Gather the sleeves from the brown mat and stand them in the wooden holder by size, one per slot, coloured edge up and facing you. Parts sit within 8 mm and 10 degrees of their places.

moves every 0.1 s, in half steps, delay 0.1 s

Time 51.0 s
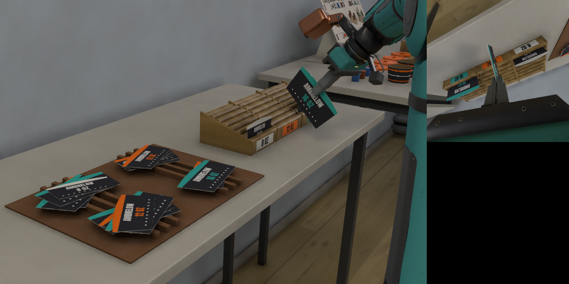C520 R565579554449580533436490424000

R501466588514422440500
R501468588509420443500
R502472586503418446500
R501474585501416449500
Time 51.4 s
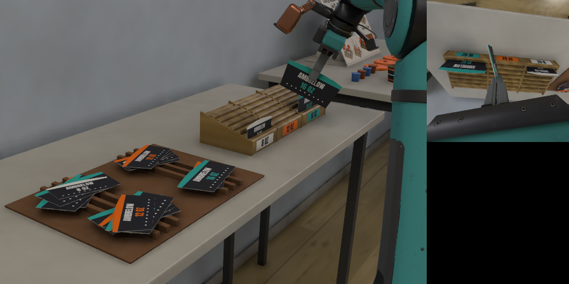C520 R565573571470594518484514402000

R499478581498414452500
R499482578494410456500
R499486575491408462500
R503488573492406468500
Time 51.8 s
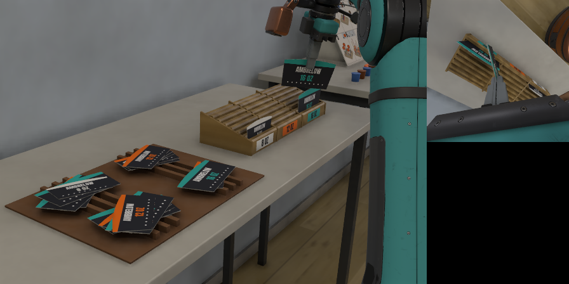C520 R565570584490599506538509408000

R506494573493406478500
R512498570497410486500
R511508556498434493500
R507514536498462496500
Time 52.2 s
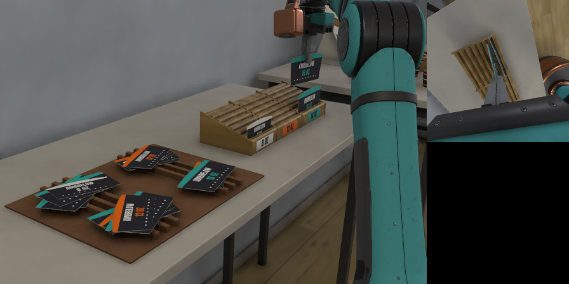C520 R566570595499600501576501435000

R505510515
R502506504
hold
hold
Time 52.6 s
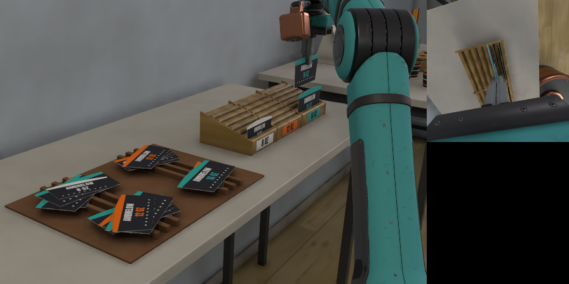C520 R567572599500600500582500443000

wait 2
R500506497
R500520497
R500542497
R501558496
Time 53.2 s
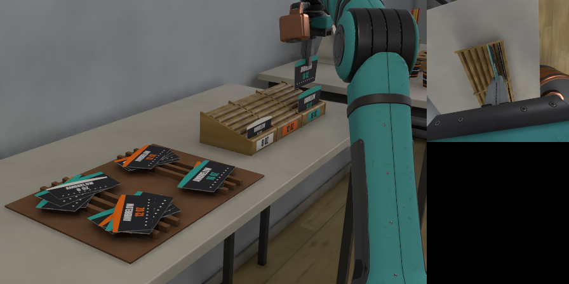C520 R567574599500600500582500443000

R501554496
R503542497
R501534499
R501534499
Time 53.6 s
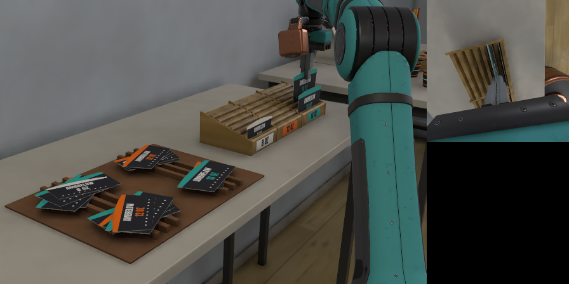C520 R567582599500600500582500443000

R500538497
R500536497
R500528497
R500518497
